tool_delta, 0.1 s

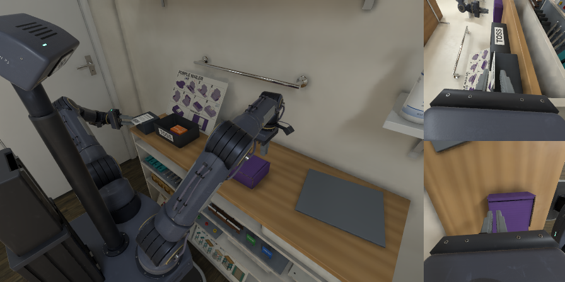R 197 536 671, 2 100 2, -66 3 -75, 8. L -479 578 1040, 99 7 -12, -7 100 1, 25. Base. Camera 1433, -2 58 82, 100 3 0

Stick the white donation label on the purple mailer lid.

R500500500500500500501 L500500500500500500475 B500500500
